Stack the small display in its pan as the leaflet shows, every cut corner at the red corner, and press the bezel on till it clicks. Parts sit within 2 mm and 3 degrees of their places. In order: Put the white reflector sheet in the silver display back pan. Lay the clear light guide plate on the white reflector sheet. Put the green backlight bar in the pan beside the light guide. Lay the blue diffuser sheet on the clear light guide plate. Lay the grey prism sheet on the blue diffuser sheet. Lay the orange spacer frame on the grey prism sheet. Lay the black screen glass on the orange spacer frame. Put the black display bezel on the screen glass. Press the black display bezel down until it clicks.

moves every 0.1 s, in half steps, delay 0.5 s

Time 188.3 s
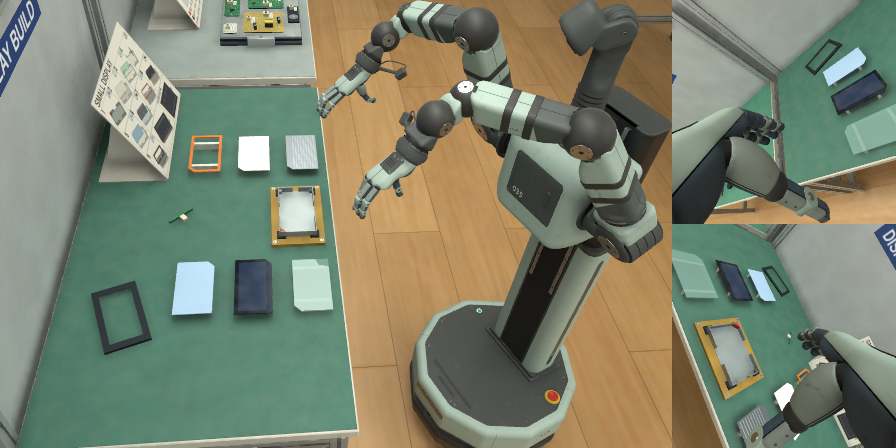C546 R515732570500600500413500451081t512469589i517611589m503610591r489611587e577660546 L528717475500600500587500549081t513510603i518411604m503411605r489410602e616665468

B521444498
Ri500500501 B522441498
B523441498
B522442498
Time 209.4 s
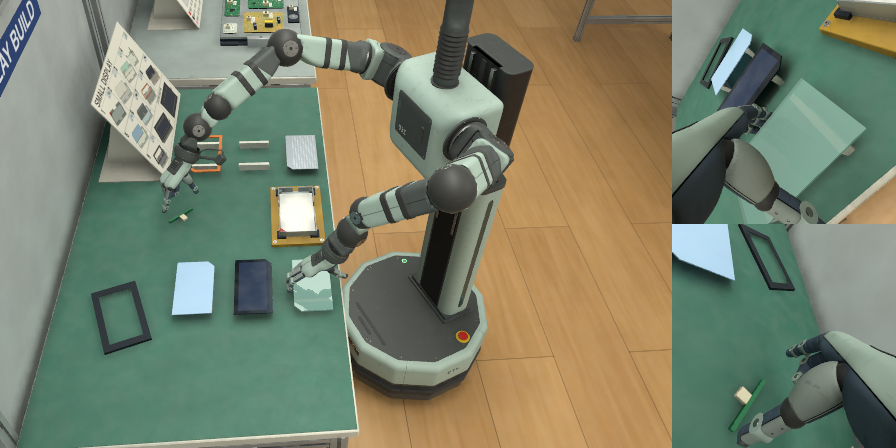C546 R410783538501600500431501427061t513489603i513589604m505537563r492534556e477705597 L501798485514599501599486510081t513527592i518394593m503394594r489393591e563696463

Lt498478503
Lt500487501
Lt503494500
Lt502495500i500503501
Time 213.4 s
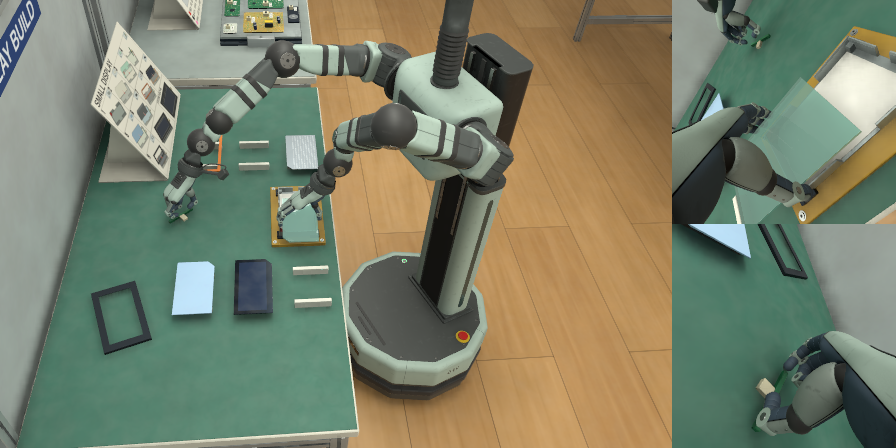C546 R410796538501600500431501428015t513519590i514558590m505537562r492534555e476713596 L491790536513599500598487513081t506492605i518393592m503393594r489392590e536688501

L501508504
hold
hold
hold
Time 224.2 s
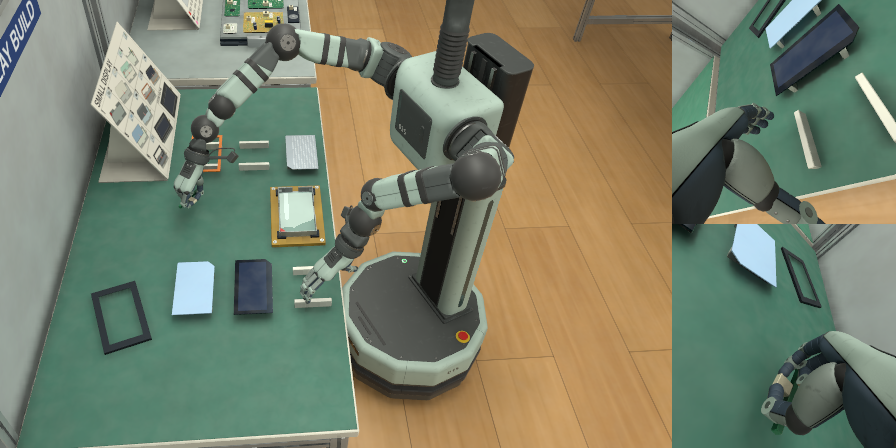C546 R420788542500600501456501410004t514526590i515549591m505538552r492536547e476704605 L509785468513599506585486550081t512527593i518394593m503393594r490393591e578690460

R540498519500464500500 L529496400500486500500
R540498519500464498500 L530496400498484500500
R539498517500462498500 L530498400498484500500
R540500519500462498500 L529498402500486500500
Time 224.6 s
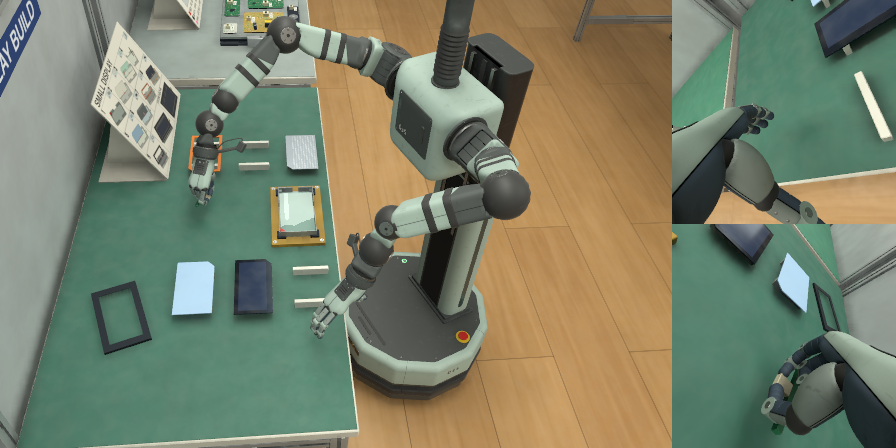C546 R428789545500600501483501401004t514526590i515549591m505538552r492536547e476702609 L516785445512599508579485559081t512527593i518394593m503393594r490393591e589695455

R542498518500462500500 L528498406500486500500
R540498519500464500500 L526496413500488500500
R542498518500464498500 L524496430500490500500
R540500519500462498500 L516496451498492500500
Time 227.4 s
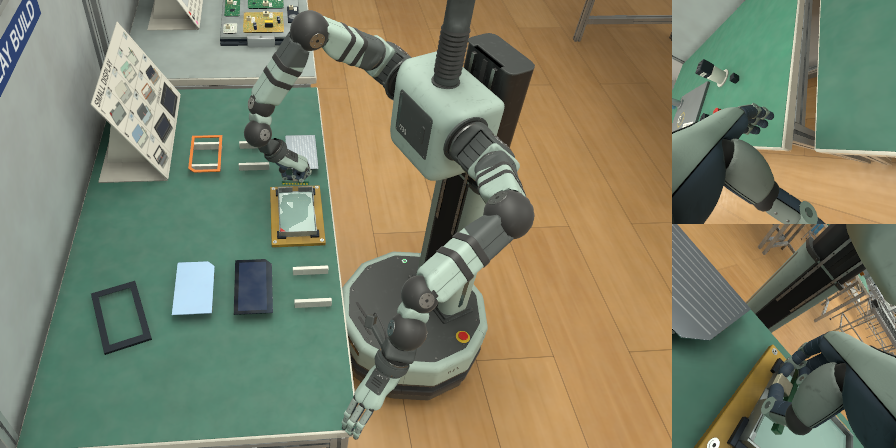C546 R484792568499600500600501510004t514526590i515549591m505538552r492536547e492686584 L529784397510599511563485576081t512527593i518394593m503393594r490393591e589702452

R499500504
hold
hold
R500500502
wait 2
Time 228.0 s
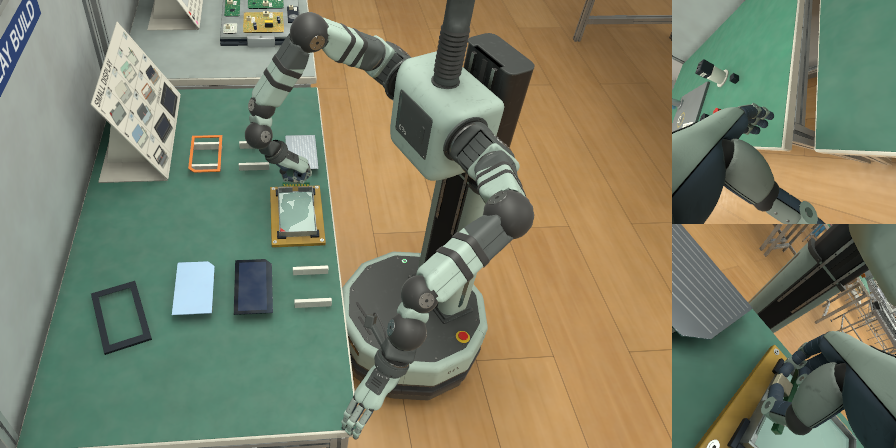C546 R484792568499600500600501510004t514526590i515549591m505538552r492536547e492686584 L529784397510599511563485576081t512527593i518394593m503393594r490393591e589702452

R501506504499498496500
R499512504499498494500
R499512502499498494500 L501498504
R499508502
R500506502500500498500
R500506502
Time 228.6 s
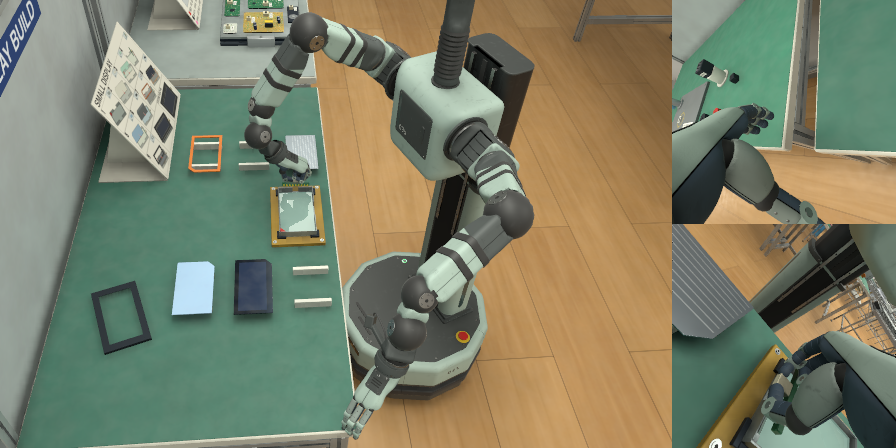C546 R484792568500600500599500510004t514526590i515549591m505538552r492536547e492687584 L529784397510599511563485576081t512527593i518394593m503393594r490393591e589702452

R500506502
R501508504
R501508504
R500510502
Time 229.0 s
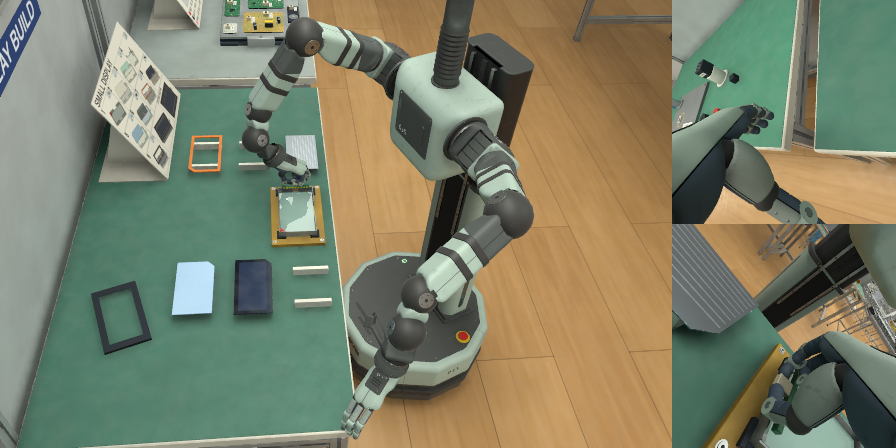C546 R484795568503600499599497511004t514526590i515549591m505538552r492536547e489690584 L529784398510599511563485576081t512527593i518394593m503393594r490393591e589702452

R500510502
R503508503
R501508504
R501506504
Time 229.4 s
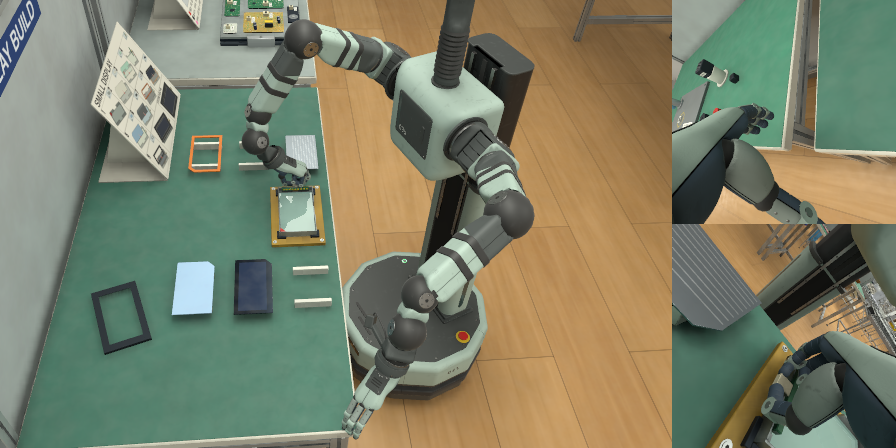C546 R484796568503600499599497511004t514526590i515549591m505538552r492536547e489691584 L529784398510599511563485576081t512527593i518394593m503393594r490393591e589702452

R500504502
hold
hold
Rt501503499i501497498
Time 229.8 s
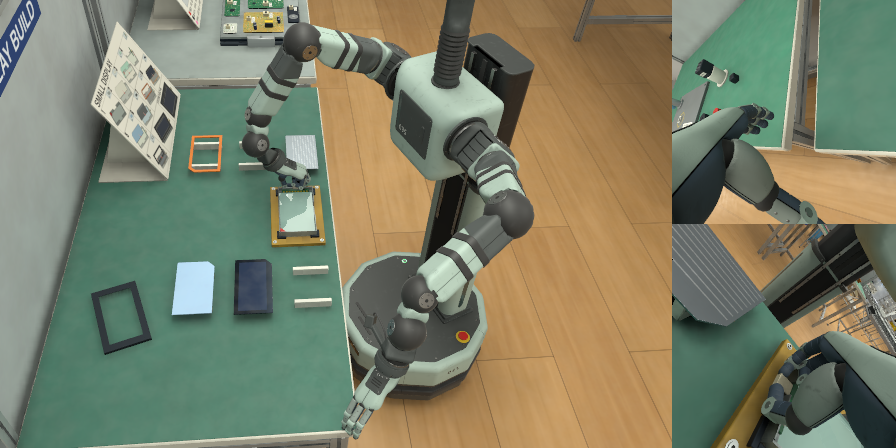C546 R484799568503600499599497511004t514526590i515549591m505538552r492536547e488693583 L529784398510599511563485576081t512527593i518394593m503393594r490393591e589702452

Rt501500500i500499500
Rt500499500i500501500
hold
Rt500499500i500501500
Rt500498500i500501500
Rt499494500i499506499
Rt499492501i499510500m500500504r500499504
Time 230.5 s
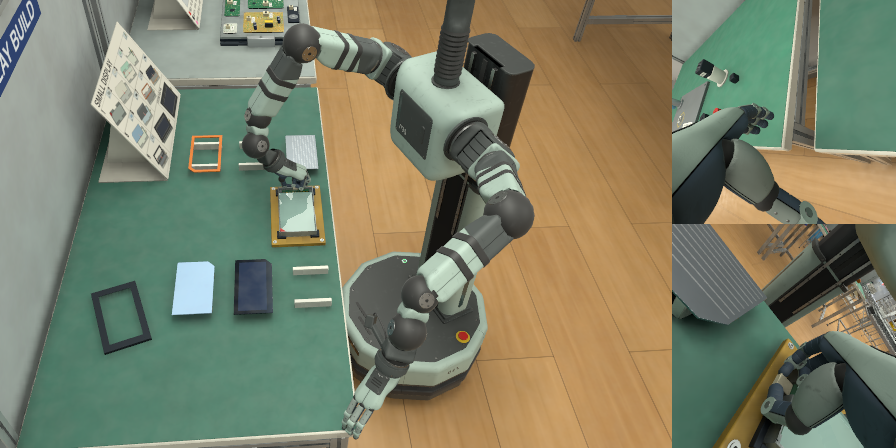C546 R484799568504600499599496511005t515525590i515549592m505537552r492536547e488693583 L529784398510599511563485576081t512527593i518394593m503393594r490393591e589702452

Rt499495500i499508500m500498506r500498505
Rm500499509r500498506
R500502502r500499505
Rm500501506
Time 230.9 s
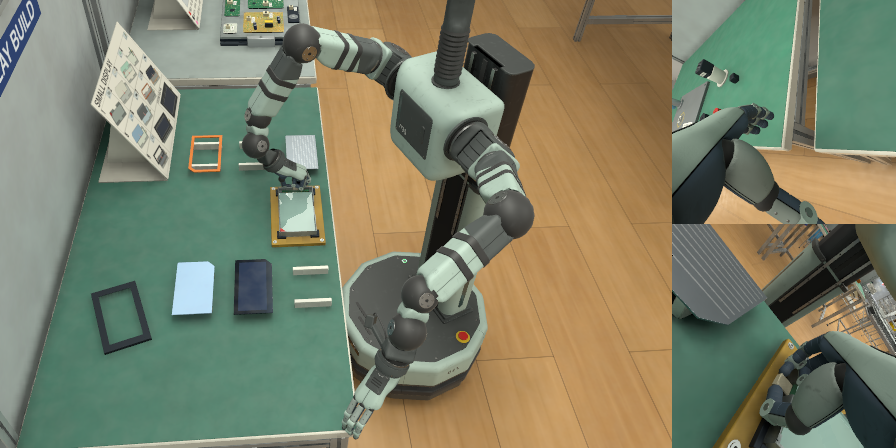C546 R484799568504600499599496511009t514523590i515552591m505537552r492536547e488693583 L529784398510599511563485576081t512527593i518394593m503393594r490393591e589702452

R502490501t500499500m500501507
R502470501m500502507
R502448500500504502500t500501500m500501502
R501436496500510502500m500500497
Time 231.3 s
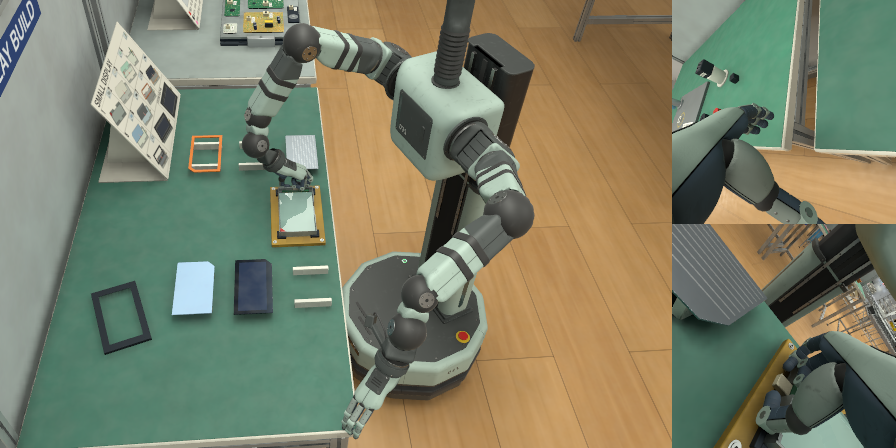C546 R484799568504600499599497511016t514518590i514559591m505535560r492534553e488693584 L529784398510599511563485576081t512527593i518394593m503393594r490393591e589702452

R501444489498520500500
R500468485499530502500
R500486482500536502500
R499494480500536502500
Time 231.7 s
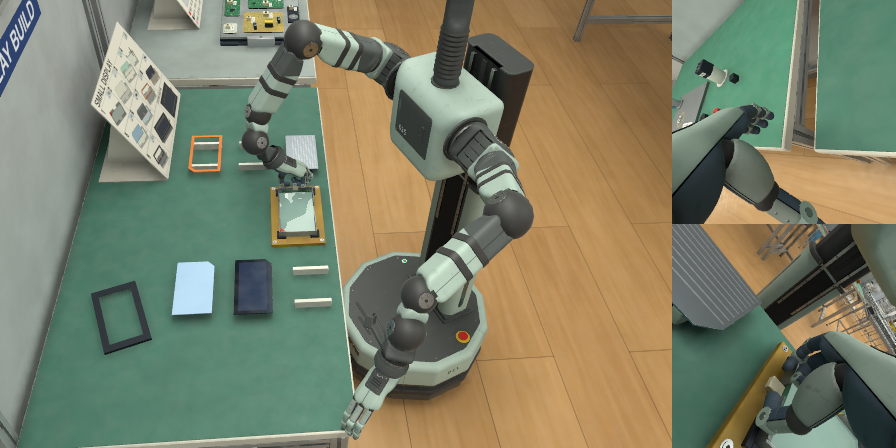C546 R484793568503600499599497510018t514518590i514560591m505537567r492534555e490689585 L529784397510599511563485576081t512527593i518394593m503393594r490393591e589702452

R501498479500536502500
R501500481501538504500
R501498481501538504500
R501498481500536502500
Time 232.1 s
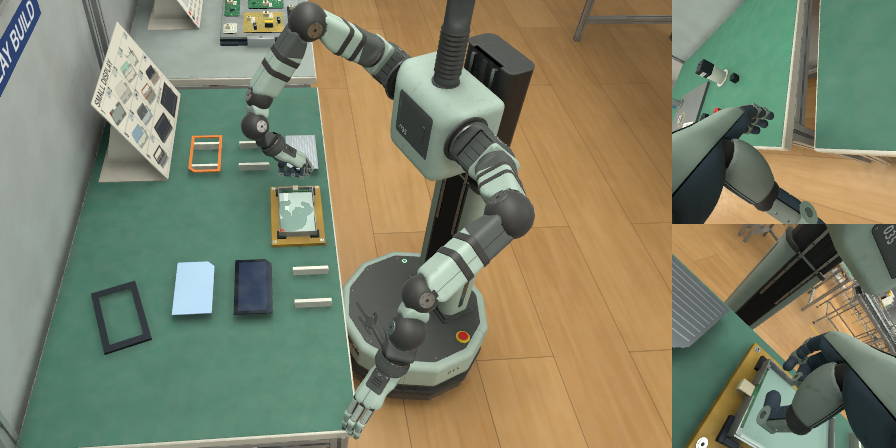C546 R484785564501600499599499490016t514519590i514560591m505536563r492534555e491683592 L529784398510599511563485576081t512527593i518394593m503393594r490393591e589702452

R499498480500536502500
R499498480500536502500
R501498481501538504500
R501498481501538504500
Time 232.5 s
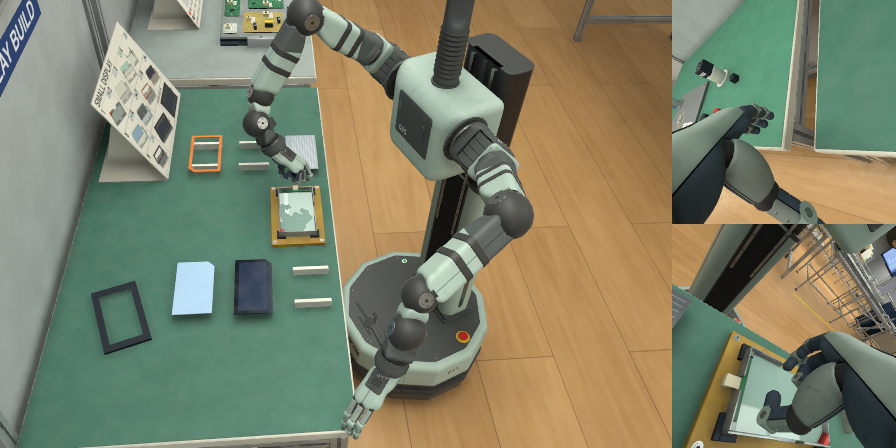C546 R483785560499600500593501462016t514519590i514560591m505536563r492534555e490682597 L529784398510599511563485576081t512527593i518394593m503393594r490393591e589702452

R501498479500536502500 L503496503500498500500
R501498479502536501500e499498511
R499498480502538501500e502498508
R500498482502538501500e504496501
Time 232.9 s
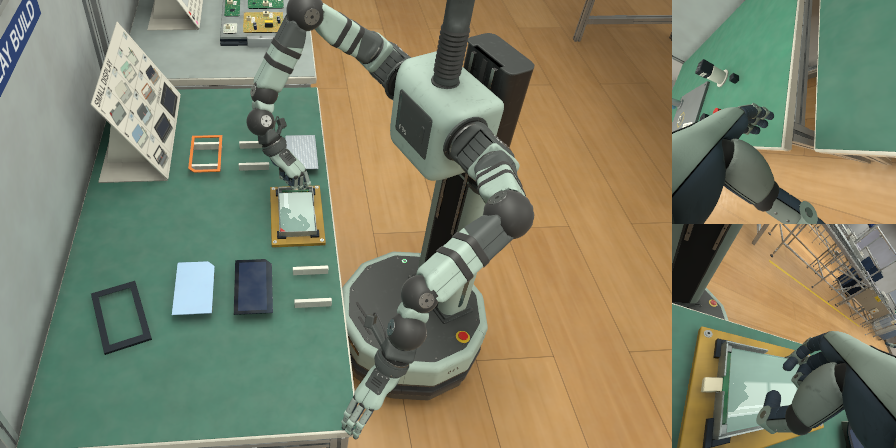C546 R483784555497600501579503438016t514519590i514560591m505536563r492534555e490680600 L529784398510599511563485576081t512527593i518394593m503393594r490393591e589702452

R500498482502536501500
R501498479502536501500 L500498502
R501498479503536503500
R501498479502536501500
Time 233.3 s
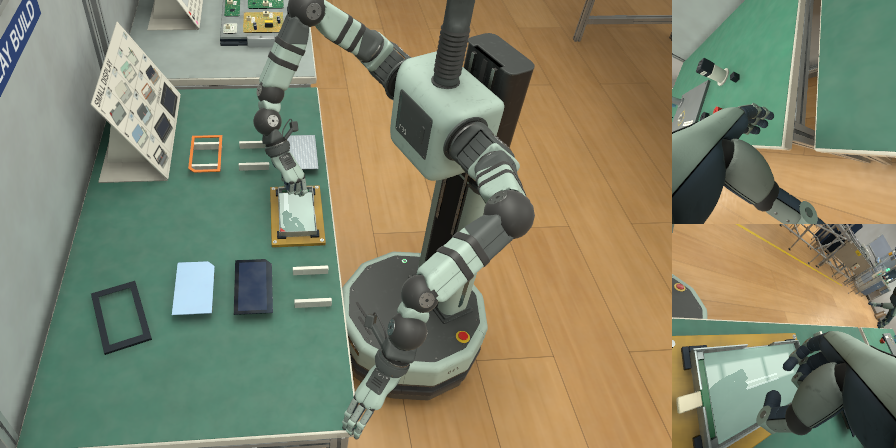C546 R483784550497600504558505419016t514519590i514560591m505536563r492534555e490679602 L529784398510599511562485577081t512527593i518394593m503393594r490393591e589702452

R499498480502536501500
R499498480502536501500
R500498482502538501500
R500498482502538501500
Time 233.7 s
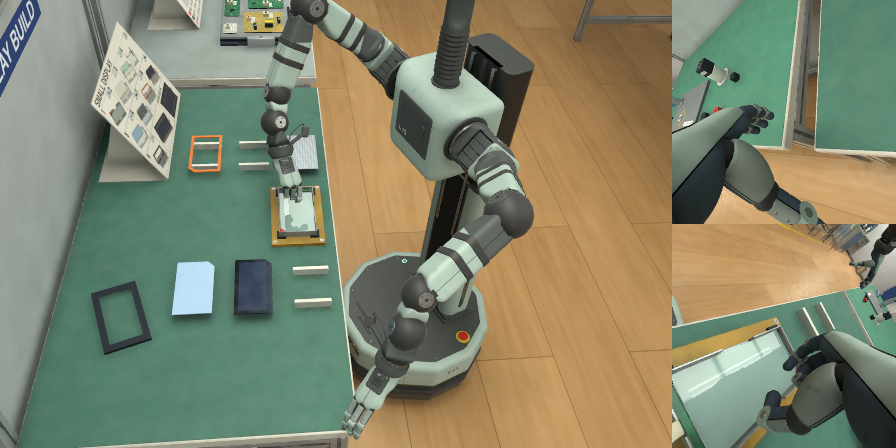C546 R483784545497600507534507406016t514519590i514560591m505536563r492534555e492677600 L529784398510599511562485577081t512527593i518394593m503393594r490393591e589702452

R499498480502536501500
R499498480502536500500
R499496480502536500500
R499496480502536500500
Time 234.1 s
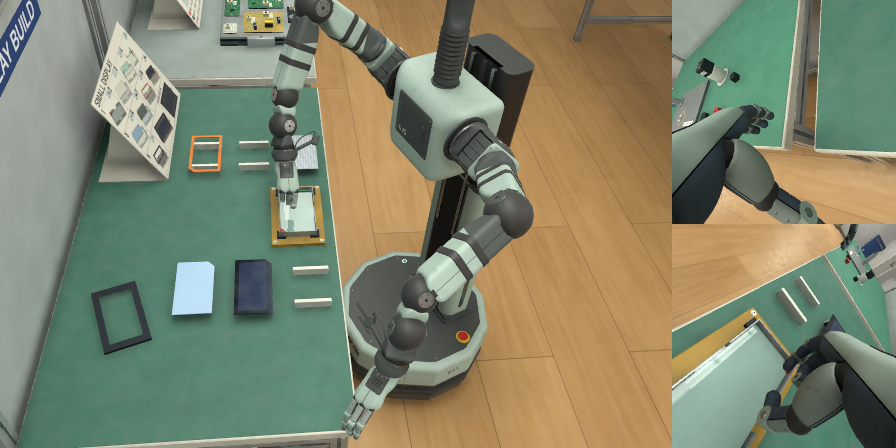C546 R482784540499600509507509401016t514519590i514560591m505536563r492534555e495676597 L529784398510599511562485577081t512527593i518394593m503393594r490393591e589702452

R499498480502538500500
R499498480502538501500
R500498482502536500500
R500496482502534500500
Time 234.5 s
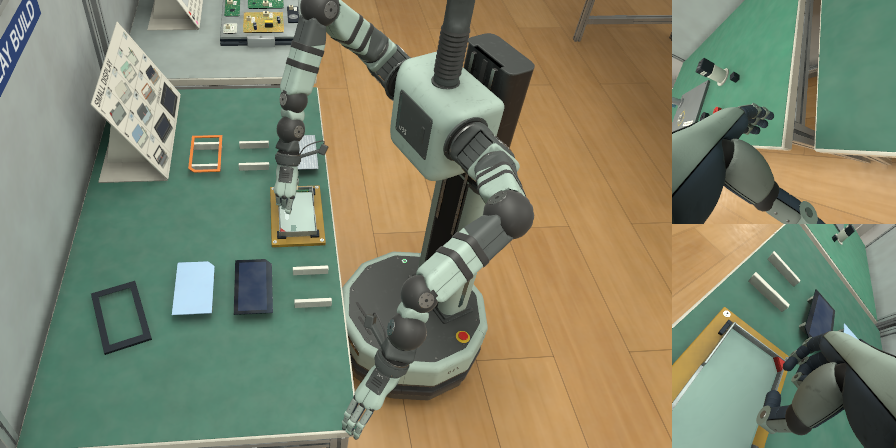C546 R482783535502599511479512403016t514519590i514560591m505536563r492534555e499674592 L529784398510599511562485577081t512527593i518394593m503393594r490393591e589702452

R499498486502530500500
R499498488500526500500
R500498492500518500500
R501498498500508500500
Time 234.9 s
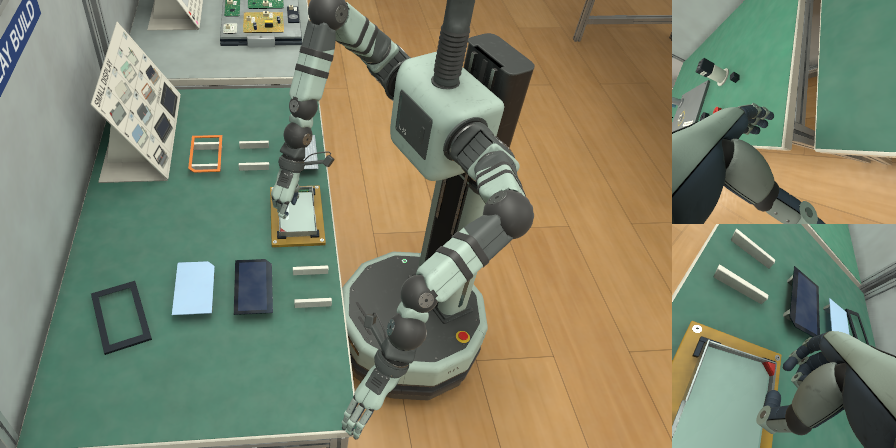C546 R482783531506599512454513412016t514519590i514560591m505536563r492534555e504674585 L529784397510599511562485577081t512527593i518394593m503393594r490393591e589702452

hold
R501500504500500500500
hold
B500500497
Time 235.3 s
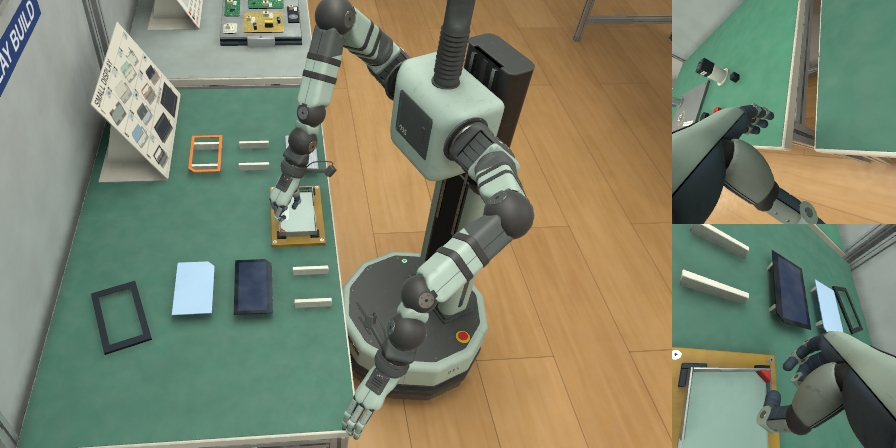C546 R482783527509599511438514423016t514519590i514560591m505536563r492534555e507674581 L529784398510599511562485577081t512527593i518394593m503393594r490393591e588702452

B499501489
B497502478
B496504467
R501498504 L501496506500500500500 B495505456
B494506446
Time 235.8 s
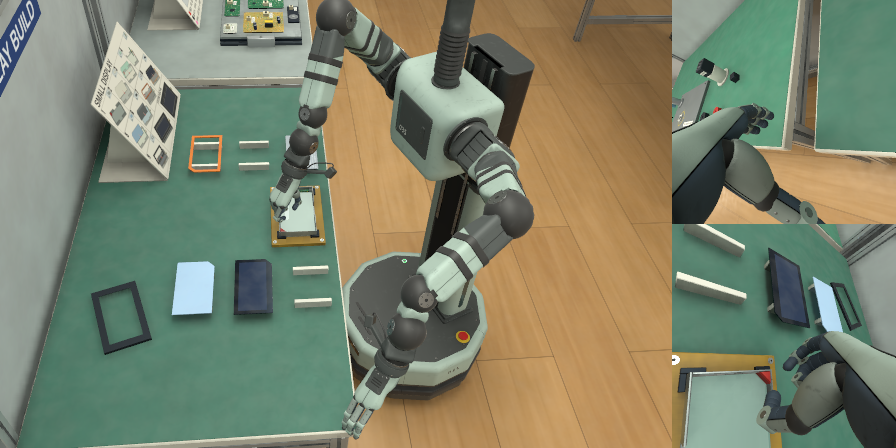C546 R482783527509599511437515424016t514519590i514560591m505536563r492534555e507674581 L528784398510599511563485576081t512527593i518394593m503393594r490393591e588702452

B493506438
B492507431
B492508427
B492509423
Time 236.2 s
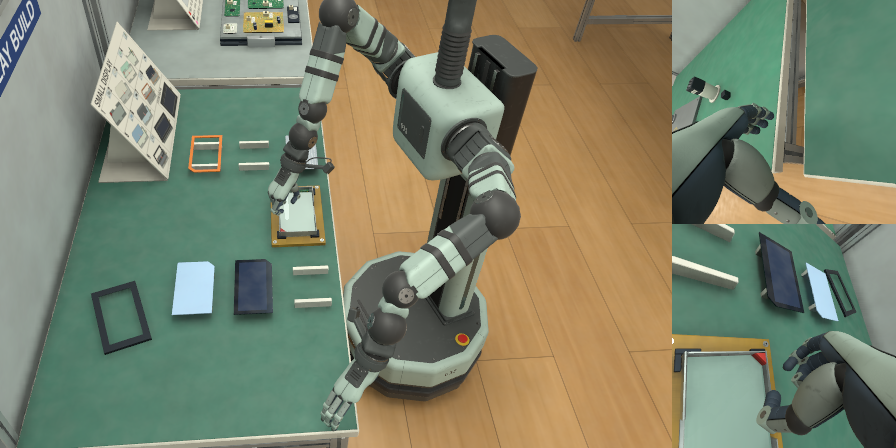C546 R479783537510599510430515430016t514519590i514560591m505536563r492534555e510674587 L514784403511599510570485570081t512527593i518394593m503393594r490393591e579702452

B491509422
B491508422
B492508425
B493508429
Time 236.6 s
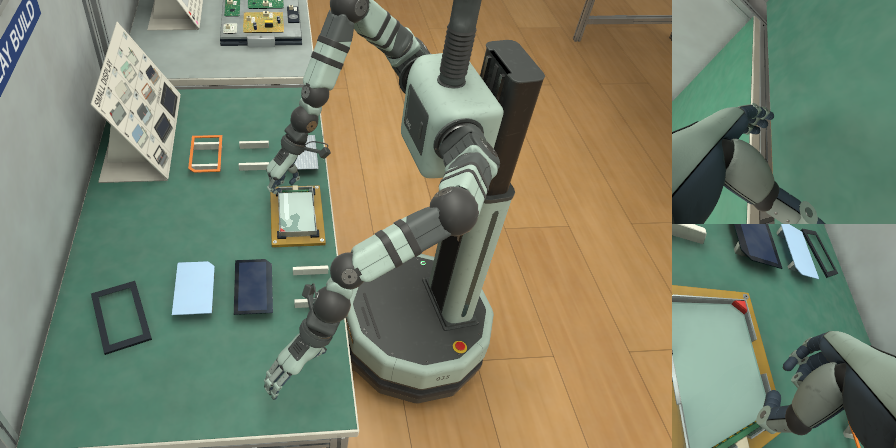C546 R478783558512599508417515445016t514519590i514560591m505536563r492534555e518674601 L484784420513599508582485555081t512527593i518394593m503393594r490393591e558702455

B493507434
B493506442
B494505451
B496504461
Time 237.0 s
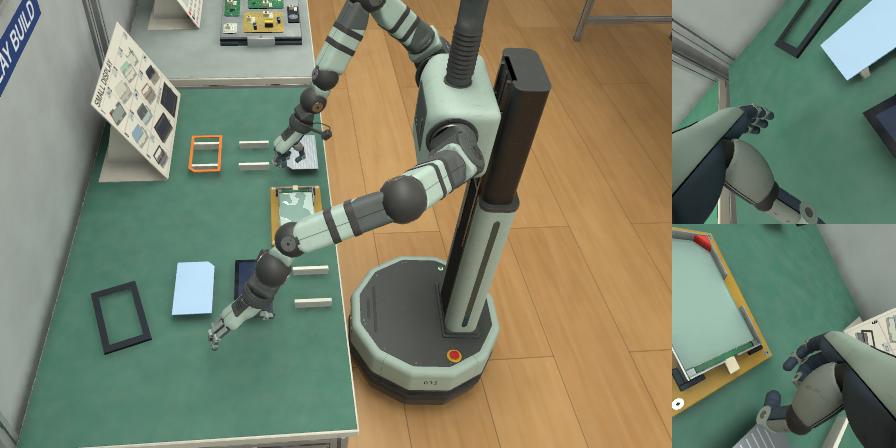C546 R481783582514599505407515466016t514519590i514560591m505536563r492534555e530674614 L456784446514599505593485534081t512527593i518394593m503393594r490393591e535702463

B497503471
B498502483
L502498500
hold
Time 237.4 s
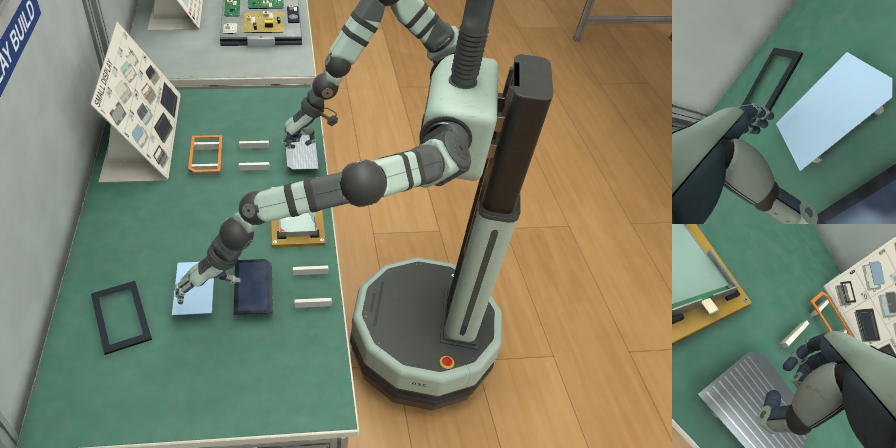C546 R487783599514599502403515483016t514519590i514560591m505536563r492534555e541674622 L438784470515599502597485517081t512527593i518394593m503393594r490393591e519702473

hold
hold
L497516505
L491534506500502500500
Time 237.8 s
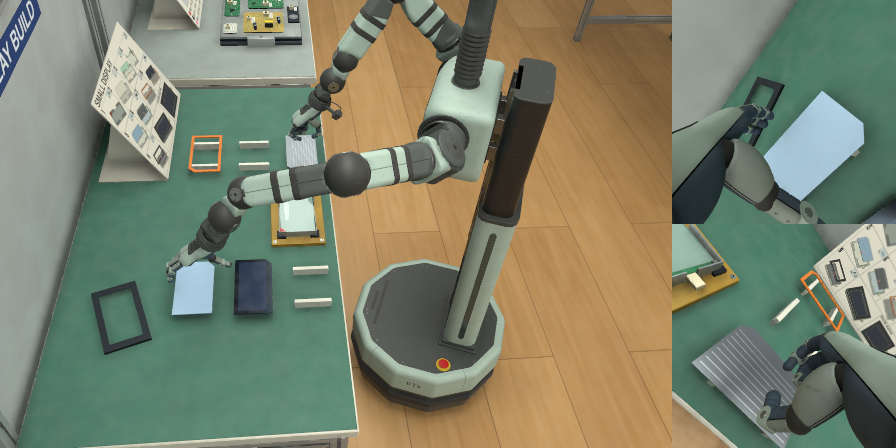C546 R490783604514599501402515489016t514519590i514560591m505536563r492534555e545674625 L433784479515599501598485511081t512527593i518394593m503393594r490393591e514702476

L489538507
L493532506498502500500
L499518502
hold
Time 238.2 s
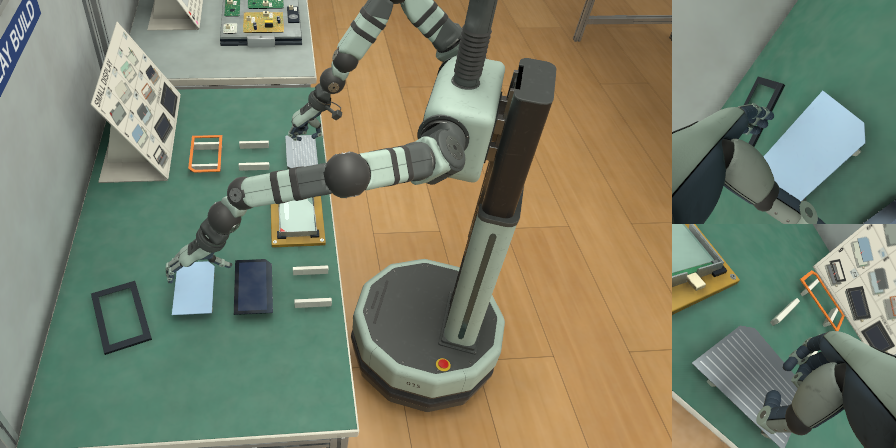C546 R490783604514599502402515489016t514519590i514560591m505536563r492534555e545674625 L433786479515599501598485512081t512527593i518394593m503393594r490393591e514702477

hold
hold
L503506503
L503514503
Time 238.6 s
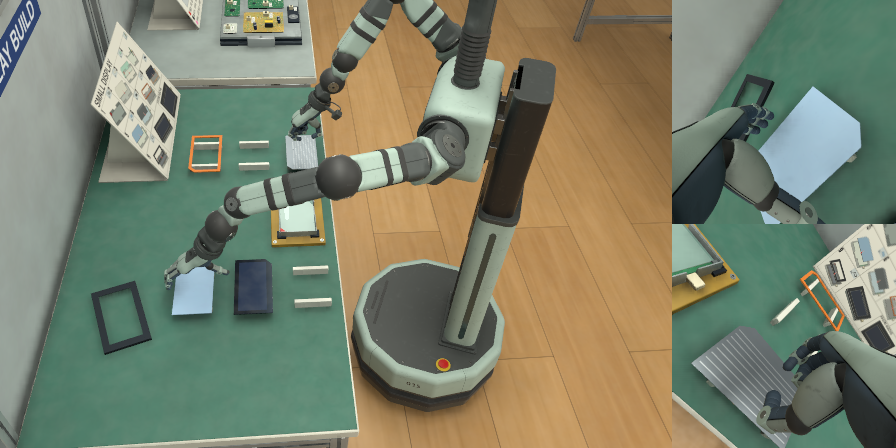C546 R490783604515599502402515489016t514519590i514560591m505536563r492534555e545674625 L431793479515599500598485510081t512527593i518394593m503393594r490393591e510706479

L503516503
L505516503
L505512503500502502500
L504508501
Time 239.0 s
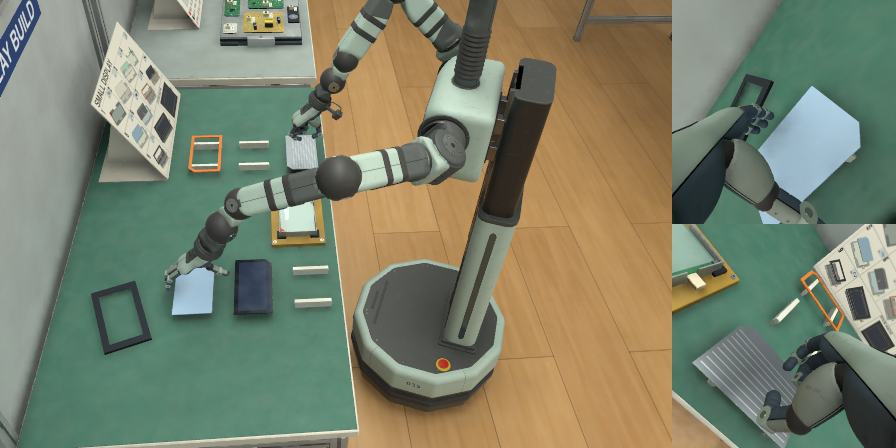C546 R490783604514599502402515489016t514519590i514560591m505536563r492534555e545674625 L431793480515599500598485510081t512527593i518394593m503393594r490393591e510707479

L504504501
hold
hold
hold
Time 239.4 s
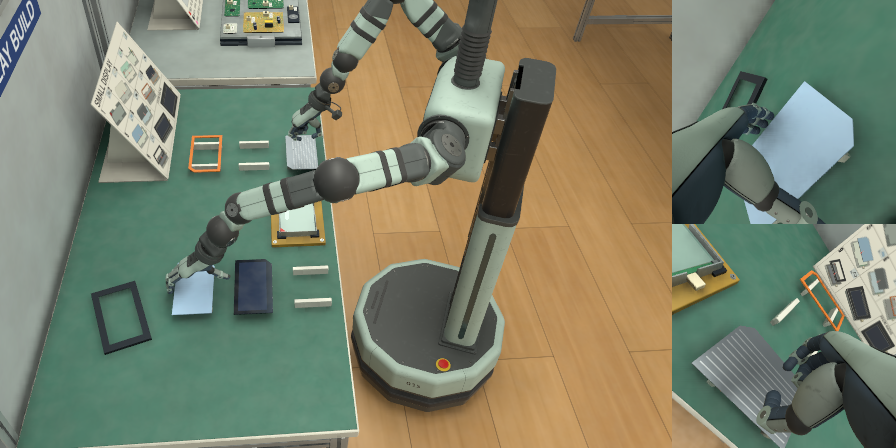C546 R490783604515599502402515489016t514519590i514560591m505536563r492534555e545674625 L431797480515599500598485510081t512527593i518394593m503393594r490393591e510708479

Rt500499501i499502501
Rt500491508i499514505m499503509r500500505
Rt500475512i500532505m498523529r499508525
Rt500461505i502542499m498555533r497540541
Rt498460492i505536493m499568519r498564532
Rt497472487i504521492m500551502r499565511
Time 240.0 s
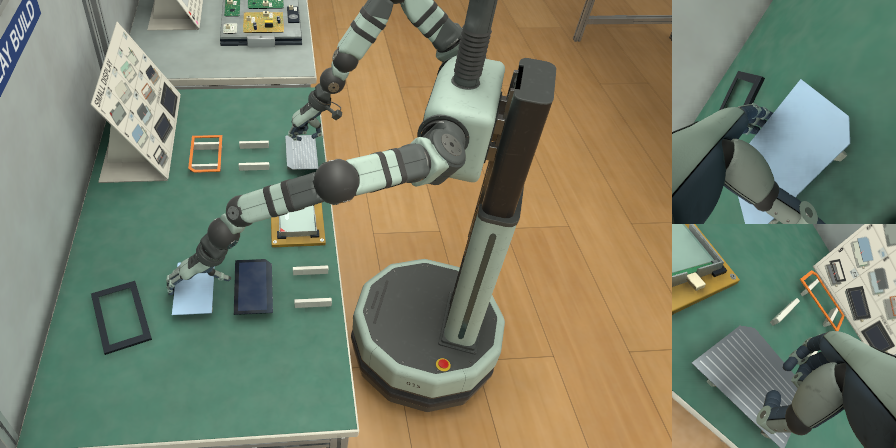C546 R490783604514599502402515489017t514519591i514560592m505536563r492534555e545674625 L431798480515599500599486509081t512527593i518394593m503393594r490393591e510709479

Rt499486490m500525494
Rm500511495
Rt501498497r500510494
Lt504496504
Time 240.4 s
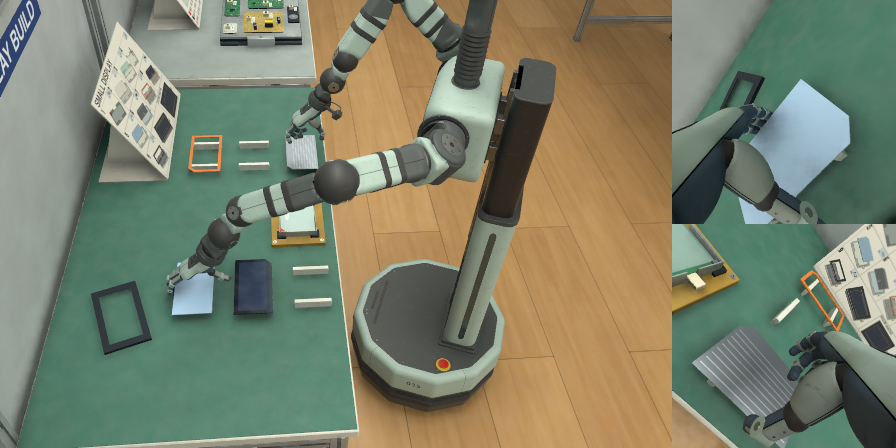C546 R490783604515599502402515489081t514483599i515601594m503582599r490565596e545674625 L431798480515599500599486509081t512527593i518394593m503393594r490393591e510709479

Lt505488509
Lt505486509
Lt498485507
Lt493475506
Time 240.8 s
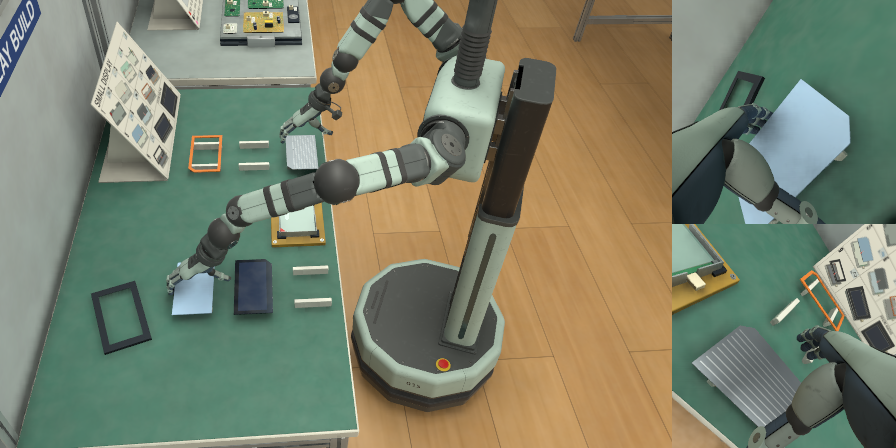C546 R490783604514599502402515489081t512469589i517609590m503610592r489606591e545674625 L431798480515599500599486509081t512527593i518394593m503393594r490393591e510709479

Lt494472505
hold
Lt501488501
Lt503497501
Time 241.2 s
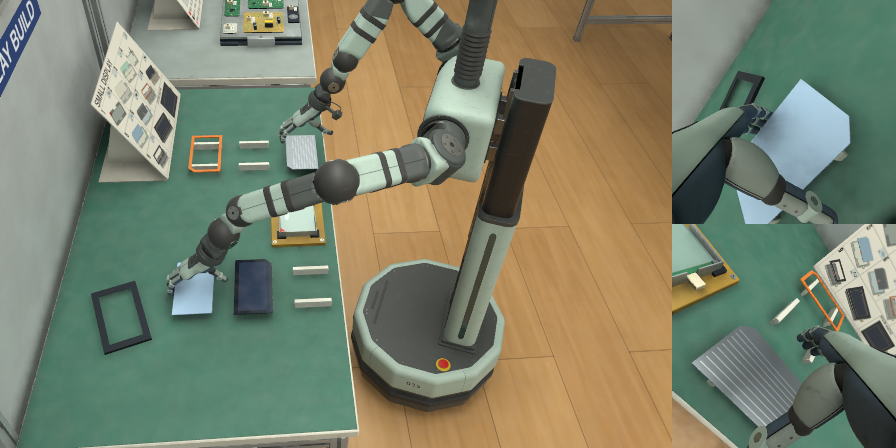C546 R490783604514599502402515489081t513469589i517609590m503611591r489611588e545674625 L431798480514599500599486509081t517514602i518394593m503393594r490393591e510709479

hold
Lt504499501i499502502
Lt506498500
Li500502501
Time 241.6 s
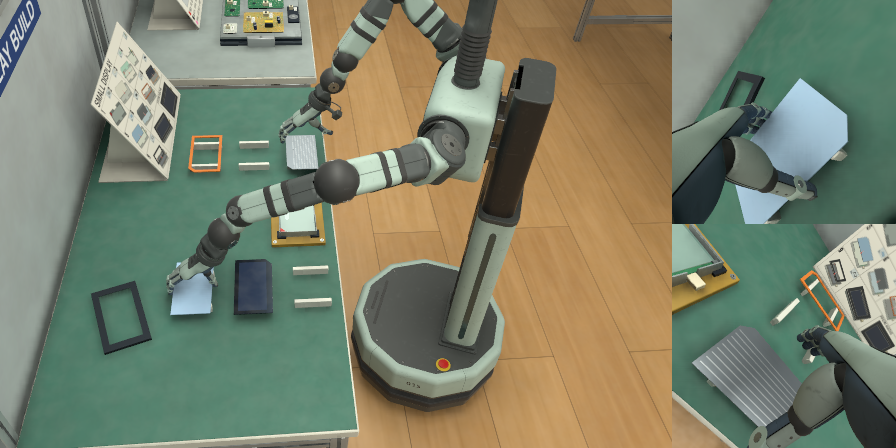C546 R490783604514599502402515489081t513469589i517609590m503611591r489611588e545674625 L431798480515599500599486509081t510492606i518392592m503393594r490393591e510709479

Lt491496499
Lt487496499i502502501
Lt489496499
Lt492495499
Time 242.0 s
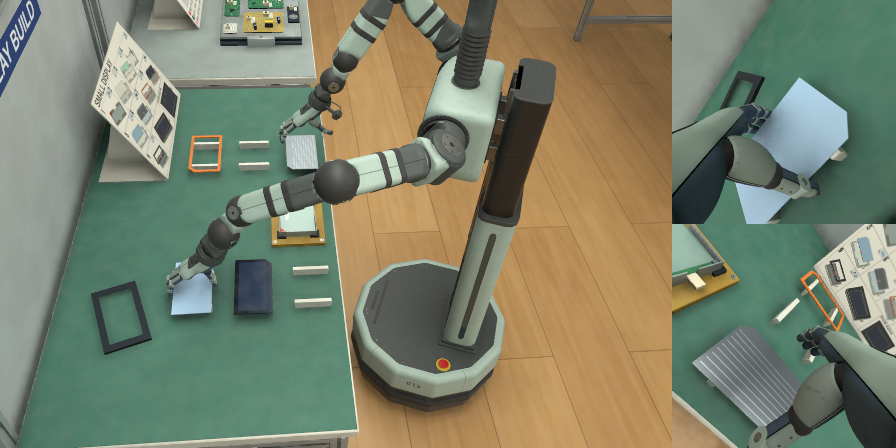C546 R490783604514599502402515489081t513469589i517609590m503611591r489611588e545674625 L431798480515599500599486509081t515493607i518392592m503393594r490393591e510709479

L504492499
L504484501i499501501
L502474501
L502464501
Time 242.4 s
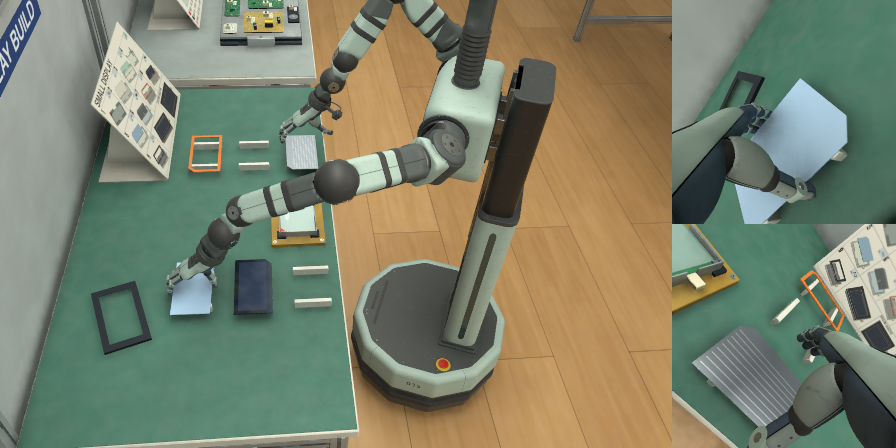C546 R490783604515599502402515489081t513469589i517609590m503611591r489611588e545674625 L431798480515599500599486509081t506492606i519393592m503393594r490392591e510709479

L502468501
L502482501
hold
hold
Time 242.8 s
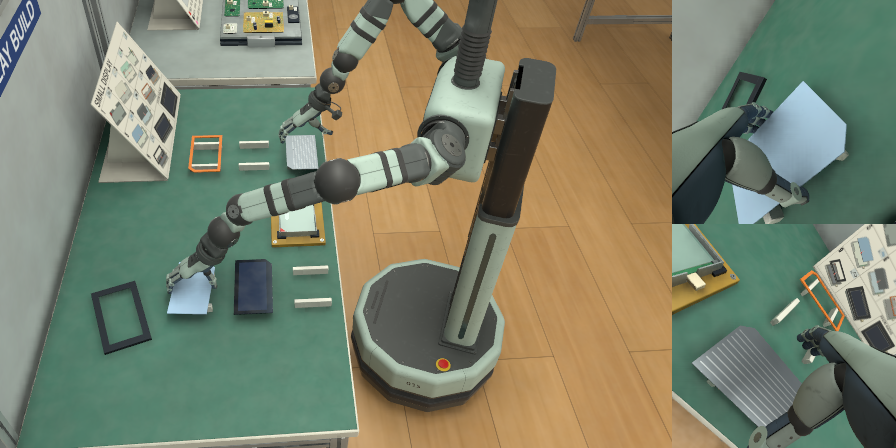C546 R490783604515599502402515489081t513469589i517609590m503611591r489611588e545674625 L432795480514599500599486509081t501492605i519393592m503393594r489392590e510707478

hold
R500518502t500503504i500497503m500496503r500497503 L508492506500506500500
R497534503500502502500t500502502i500499501m500498500r500496503 L511486512500514500500
R497540503t500505504i500498502m500498501 L517488518500522500500
